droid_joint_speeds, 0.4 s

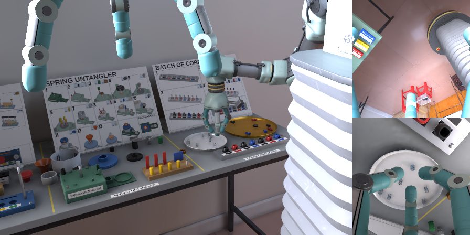R joints -21 42 30 103 90 -123 12, 241 -553 69, -1 0 -100, 95 32 0, 25, tips 0 -20 147, 18 10 147, -18 10 147. L joints 123 37 -109 80 -105 118 -90, 539 259 496, 0 0 -100, 0 -100 0, 142, tips 0 82 147, 71 -41 147, -71 -41 147. Torso joints 470. Base. Camera 536 581 553, -12 -93 -34, -99 15 -5

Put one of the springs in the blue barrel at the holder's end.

[0.01, 0.01, 0.00, -0.02, 0.00, 0.02, -0.03, 0.82, 0.000, 0.000, 0.000, 0.000, 0.000, 0.000, 0.000, 0.000, 0.000, 0.00, 0.00, 0.00, 0.00, 0.00, 0.00, 0.00, 0.00, 0.000, 0.000, 0.000, 0.000, 0.000, 0.000, 0.000, 0.000, 0.000, 0.000, 0.000, 0.000, 0.000]
